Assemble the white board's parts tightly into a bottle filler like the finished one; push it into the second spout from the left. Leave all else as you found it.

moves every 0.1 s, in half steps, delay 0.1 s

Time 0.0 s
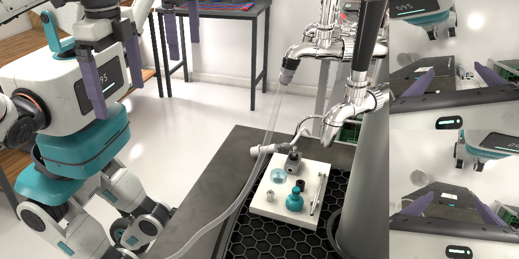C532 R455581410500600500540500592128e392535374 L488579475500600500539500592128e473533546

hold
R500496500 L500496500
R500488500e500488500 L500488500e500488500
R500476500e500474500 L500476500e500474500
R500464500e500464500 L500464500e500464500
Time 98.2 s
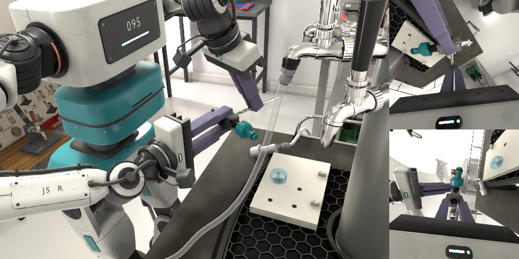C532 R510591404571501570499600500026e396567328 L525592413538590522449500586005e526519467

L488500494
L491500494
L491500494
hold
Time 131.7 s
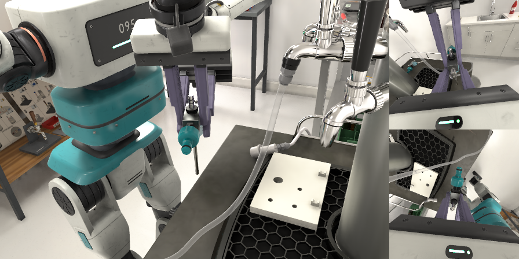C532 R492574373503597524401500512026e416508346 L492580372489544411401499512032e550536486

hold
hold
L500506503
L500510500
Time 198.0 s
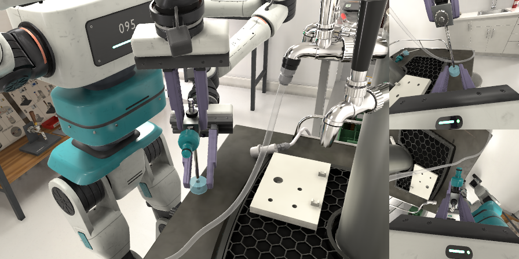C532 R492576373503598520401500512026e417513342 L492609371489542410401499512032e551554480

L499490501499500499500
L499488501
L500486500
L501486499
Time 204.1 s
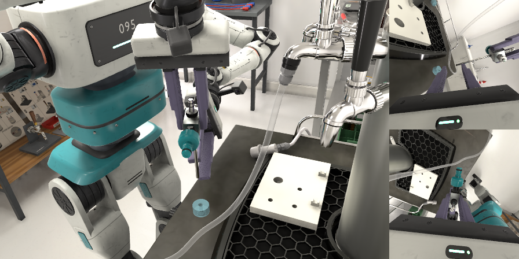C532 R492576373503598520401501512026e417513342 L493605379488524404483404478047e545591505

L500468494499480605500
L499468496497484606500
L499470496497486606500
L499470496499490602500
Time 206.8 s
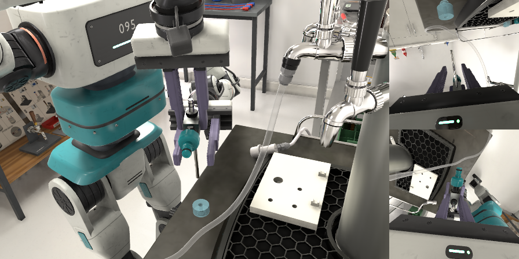C532 R492576373503598520401500512026e417513342 L491590367487501401599500487047e516621500

L500500500500500500460
L500500500500500500460
L500500500500500500465
L500500500
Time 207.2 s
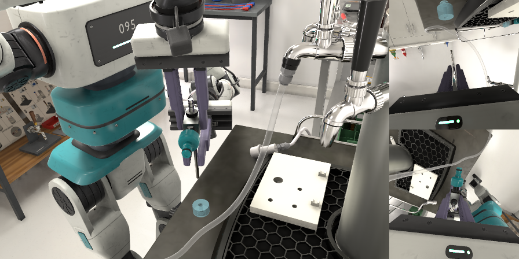C532 R492576373503598520401500512026e417513342 L491590367488501401599500488006e516621500

hold
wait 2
L499502501
L499506501
L500512500
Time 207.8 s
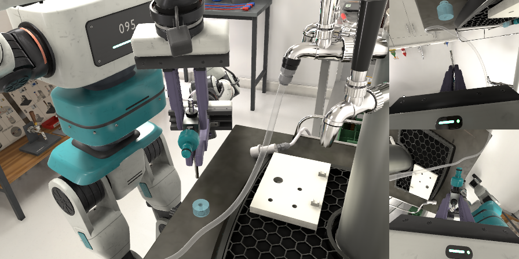C532 R492576373503598520401500512026e417513342 L491590367488501401599500488005e516621501

L500516500
L500520500
L501520501
L501514501
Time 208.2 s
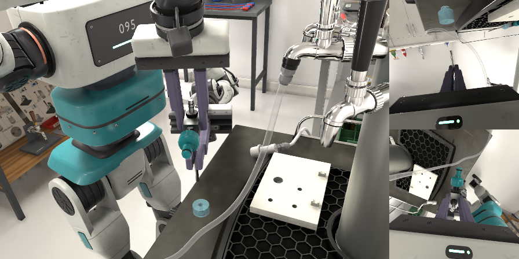C532 R492576373503598520401500512026e417513342 L491593367488501401599500488005e515622502

L500510500
L500506500
hold
hold
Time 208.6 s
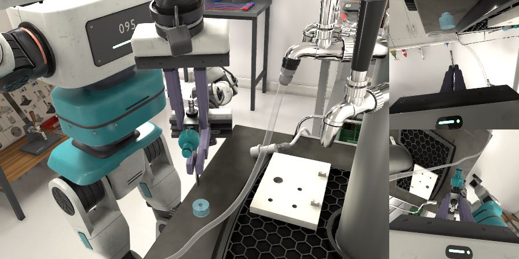C532 R492576373503598520401501512026e417513342 L491595367488501401599500488005e515622503

hold
L500498500503500524500
L500498500506500554500
L500498500510498575500
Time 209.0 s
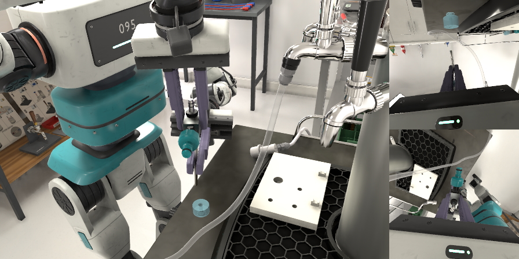C532 R492576373503598520401500512026e417513342 L491595367487501401598513488005e514622503

L500498500511498588500
L500498500512498598500e439524494
L500498500513500602500
L500498500513500602500
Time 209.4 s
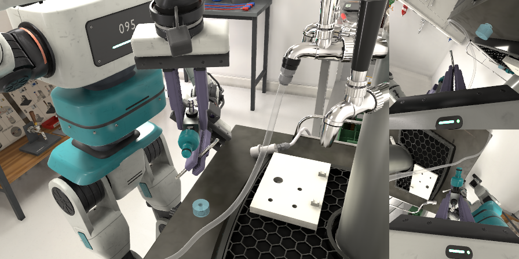C532 R492576373503598520401500512026e417513342 L491595367488501401566574493005e502628502

L500500500512498604500
L500500500513498605500e417512481
L500498500515500604500e448506485
L501498499513500602500e482502492
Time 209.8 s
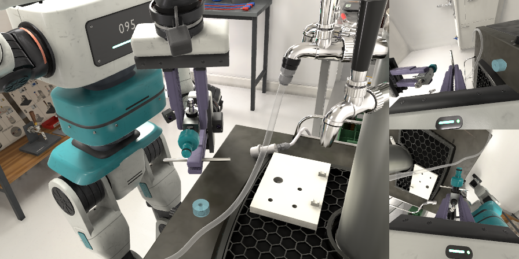C532 R492576373503598520401501512026e417513342 L491595367488501401492600502005e485631498

L501498499512498604500e503500500
L500498500513498605500e510500502
L500498500515500604500e501500499
L500498500513500597500e497500497
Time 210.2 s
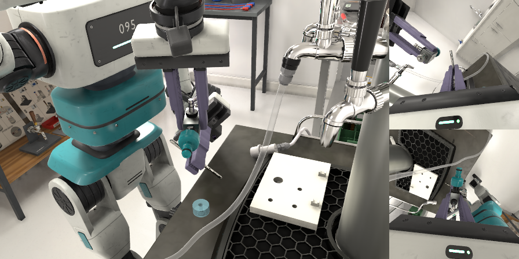C532 R492576373503598520401500512026e417513342 L491594367488501401423563510005e483631497

L500498500511498588500e501500501
L500498500507498570500e499500501
L501498501505500550500e496500498
L500500500503500527500
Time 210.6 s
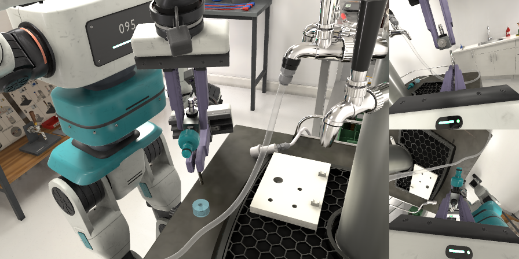C532 R492576373503598520401500512026e417513342 L491594367488500401401508512005e483631497

L500500500501500510500
hold
hold
L499496499
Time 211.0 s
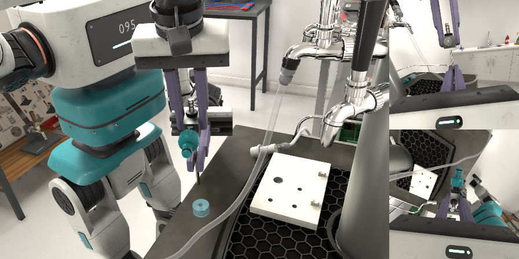C532 R492576373503598520401500512026e417513342 L491594367488500401401500512005e482632497

L499492499500500497500
L497488500e511498498
L500488500e518498499
L501488501e511498498
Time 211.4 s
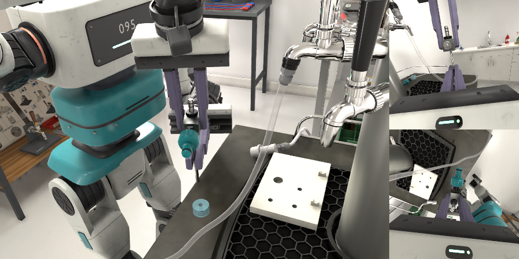C532 R492576373503598520401501512026e417513342 L491592367488501401401501512005e483631496

L500488500e503500494
hold
L500490500
hold
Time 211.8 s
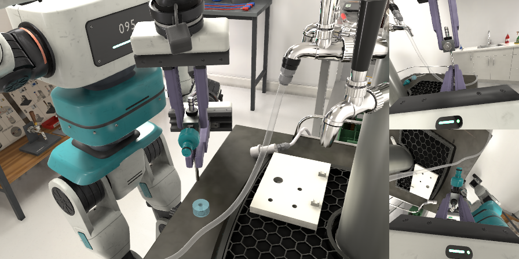C532 R492575373503598520401501512026e417513342 L491591367488501401401501512005e484631495

hold
L500502500
L500510500e487502507
L500512500
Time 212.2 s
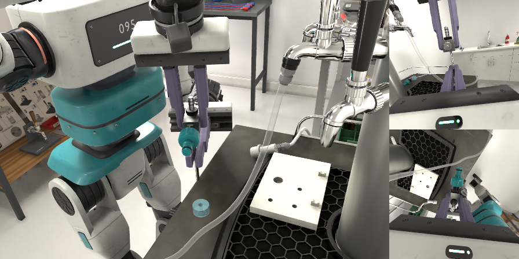C532 R492575373503598520401501512026e417513343 L491591367488500401401501512005e484631496

hold
hold
hold
hold
hold
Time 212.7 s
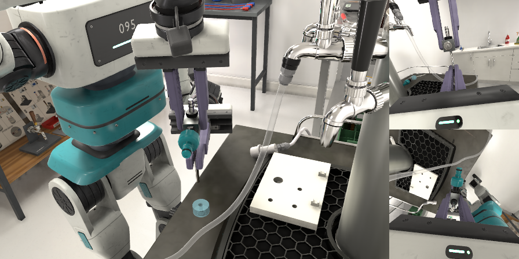C532 R492576373503598520401500512026e417513342 L491592367488500401401501512005e482631496

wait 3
L500498503
L500496503
L500494500e511500500
L500492500e513498499
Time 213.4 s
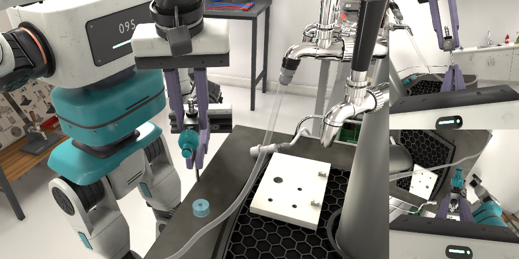C532 R492576373503598520401500512026e417513342 L491592367488501401401501512005e482631496

L500492500
L500492500
hold
hold
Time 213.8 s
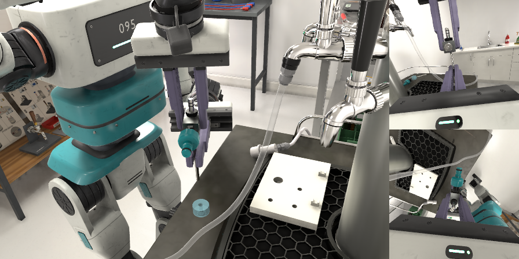C532 R492576373503598520401500512026e417513342 L491591367488501401401501512005e484631496

hold
L500496500
L500490500
L500486500497500500500
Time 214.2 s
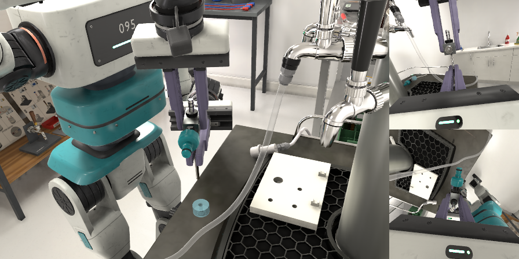C532 R492576373503598520401500512026e417513342 L491590367488501401401501512005e484631495

L500482500
L500480500
L500476500496500501500
L500474500494500500500e512498495
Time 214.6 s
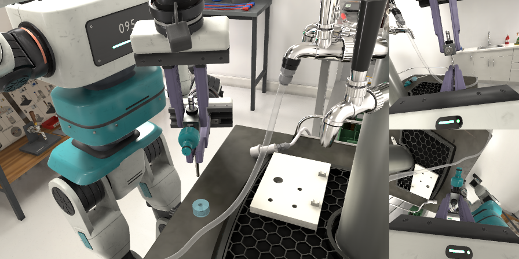C532 R492574373503598520401501512026e417513343 L491589367488501401401500512005e484631494

L500474500494500500500e519498496
Le513500496
hold
L499496501497500500500
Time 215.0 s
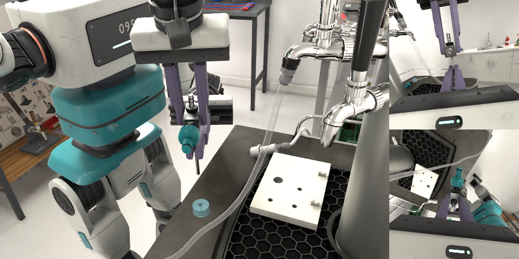C532 R492574373503598520401501512026e417513343 L491587367488500401401501512005e486631494

L499504501e486500502
L499512501500500500500
L497514500503500500500
L499512501
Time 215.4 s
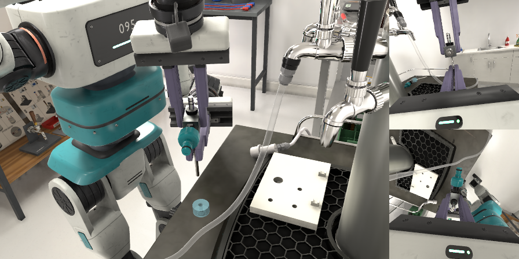C532 R492575373503598520401501512026e417513343 L491588367488499401401500512005e484631494

hold
hold
hold
L500506500
L500508500501500499500
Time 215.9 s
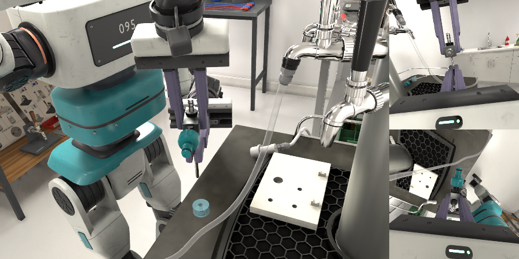C532 R492576373503598520401500512026e417513342 L491589367488499401401500512005e484631495

hold
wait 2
L500504500501500499540
L500504500501500499540
L500504500501500499540
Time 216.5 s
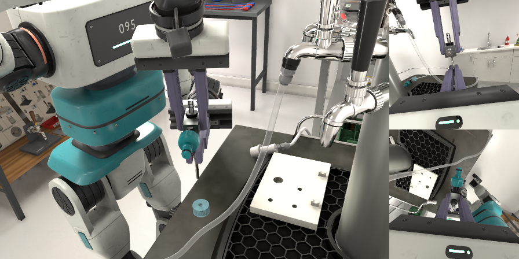C532 R492576373503598520401500512026e417514342 L491589367488499401401500512005e484631495

L500502500501500499530
L500500500
hold
L501498510
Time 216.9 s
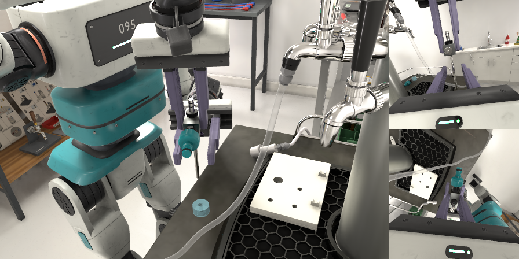C532 R492576373503598520401501512026e417513342 L491590367488500401401501512047e484631495

L503500530e489502524
L505502544498500489500e490502539
L507500551496500466500e515500554
L506500541492500439500
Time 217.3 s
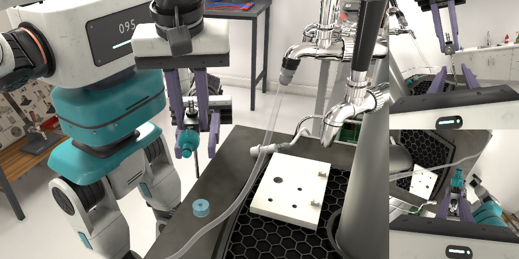C532 R492576373503598520401500512026e417513342 L492590373488500401401505512047e483632500

L504500519488500410500
L501498501486502393500
L499500499486502388500
L500500500486500388500e586466516
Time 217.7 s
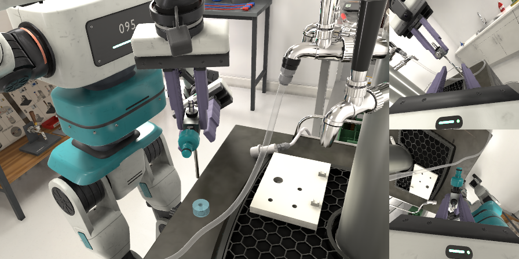C532 R492576373503598520401500512026e417513342 L492590378488500401423563509047e497629509

L500500500486500388500
L500500500487500389500
L500500500487500389500
L499500501486502388500
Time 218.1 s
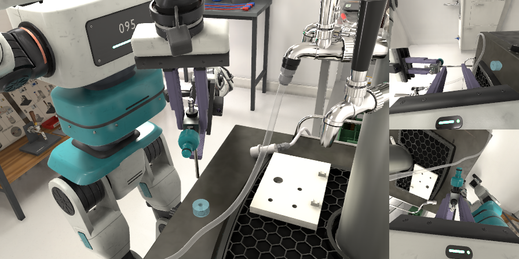C532 R492576373503598520401500512026e417513342 L492590378489500401499600500047e514621512

L499500501486502388500e565454500
L500500500487500389500
L500500500487500389500
L500502500487502389500
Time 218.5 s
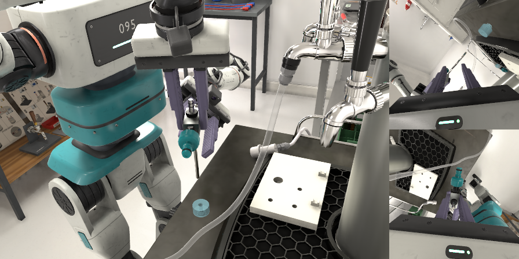C532 R492576373503598520401500512026e417513342 L492590378488500401575565491047e527613512

L500506500490502389500
L501514501493502389500e554438485
L500524503497504391500
L501530501501508390500
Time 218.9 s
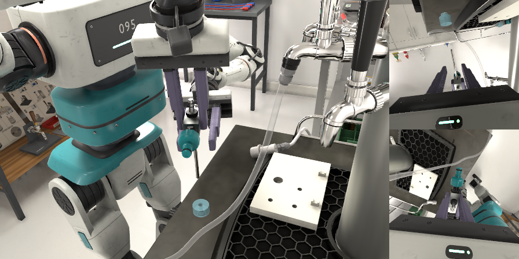C532 R492576373503598520401500512026e417513342 L492591378488503401598485488047e537601510

L501532501501510390500
L503534503501512390500
L500534503503516391500e537416463
L500532503503520391500e531412457
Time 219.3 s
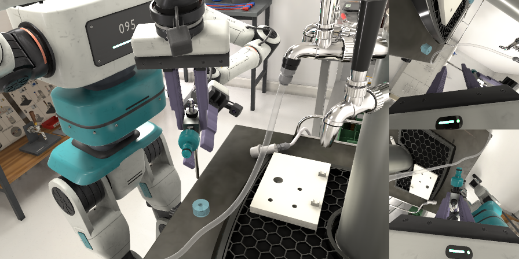C532 R492576373503598520401500512026e417513342 L493598379488513402552416482047e547586504

L500534503503522391500e523416454
L500536503501524392500e516416450
L500538503503528394500
L501540504503532394500
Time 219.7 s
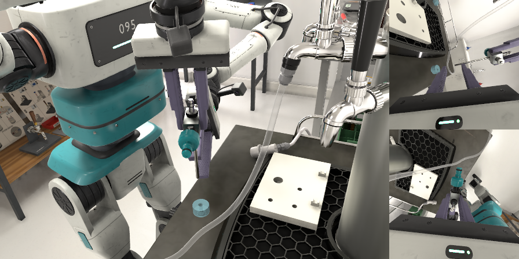C532 R492576373503598520401500512026e417513342 L493606380488525404470407480047e553568494

L501540504503534394500
L501536504502534400500
L501532501503534410500e483440450
L501530501503530427500e488472470
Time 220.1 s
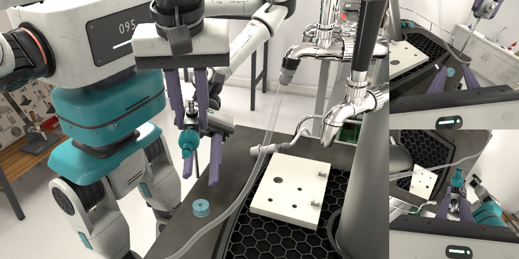C532 R492576373503598520401500512026e417513342 L493614380489536407409458495047e551550482

L500530503503522448500e496502487
L500522503503514470500e501508499
L500510500500506489500e501508501
L500502500
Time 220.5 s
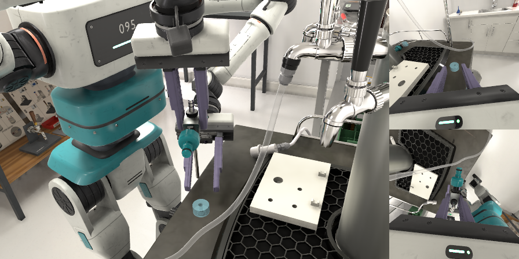C532 R492576373503598520401500512026e417513342 L493620381489542410401499512047e550548478

hold
hold
hold
L495510480
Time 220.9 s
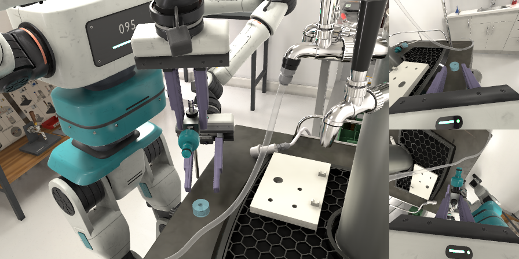C532 R492576373503598520401500512026e417513342 L493620381489542410401500512047e550548478

L493522460
L494524459
L494520467
L496510481
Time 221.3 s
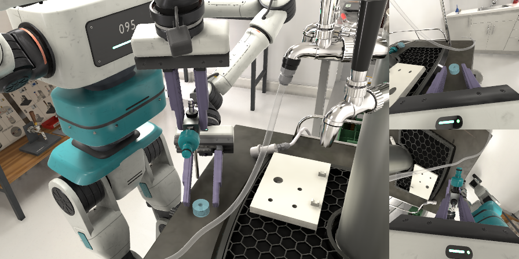C532 R492576373503598520401500512026e417513342 L492624373489542410401500512047e548552472

hold
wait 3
L500500500500500500460
L500500500500500500460
L500500500500500500460
